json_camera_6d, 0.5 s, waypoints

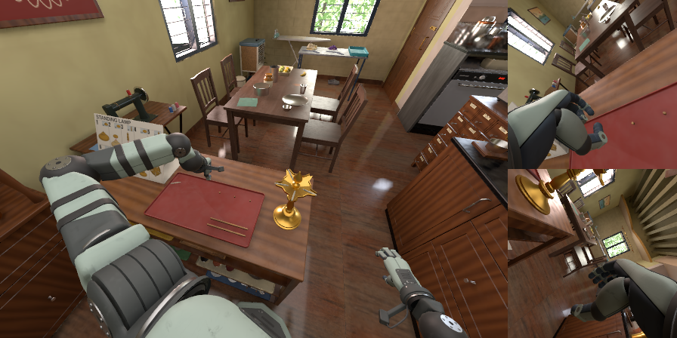R 407 307 534, 24 37 90, 0 -92 38, 52, tips 13 7 104, 18 71 105, 4 71 105, -11 72 102. L -187 26 720, 3 70 72, 11 71 -70, 9, tips 15 -24 91, 15 -55 91, 6 -36 62, -8 -34 56. Base. Head 33 46. Camera 1549, 0 -69 -72
{"right": {"position": [0.407, 0.307, 0.534], "rotation": [-0.970, 0.095, 0.223, -0.002, -0.924, 0.382], "gripper": 0.052, "thumb": [0.013, 0.007, 0.104], "index": [0.018, 0.071, 0.105], "middle": [0.004, 0.071, 0.105], "ring": [-0.011, 0.072, 0.102]}, "left": {"position": [-0.187, 0.026, 0.720], "rotation": [0.994, -0.098, 0.053, 0.107, 0.710, -0.696], "gripper": 0.009, "thumb": [0.015, -0.024, 0.091], "index": [0.015, -0.055, 0.091], "middle": [0.006, -0.036, 0.062], "ring": [-0.008, -0.034, 0.056]}, "base": [0.000, 0.000, 0.000], "head": [0.570, 0.803]}

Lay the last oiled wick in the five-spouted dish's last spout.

{"right": {"position": [0.407, 0.307, 0.535], "rotation": [-0.970, 0.094, 0.224, -0.002, -0.924, 0.383], "gripper": 0.052, "thumb": [0.013, 0.007, 0.104], "index": [0.018, 0.071, 0.105], "middle": [0.004, 0.071, 0.105], "ring": [-0.011, 0.071, 0.102]}, "left": {"position": [-0.367, 0.033, 0.826], "rotation": [0.977, -0.060, 0.206, 0.189, 0.699, -0.690], "gripper": 0.009, "thumb": [0.015, -0.024, 0.091], "index": [0.014, -0.055, 0.091], "middle": [0.006, -0.036, 0.062], "ring": [-0.008, -0.034, 0.056]}, "base": [0.000, 0.000, 0.000], "head": [0.569, 0.803]}
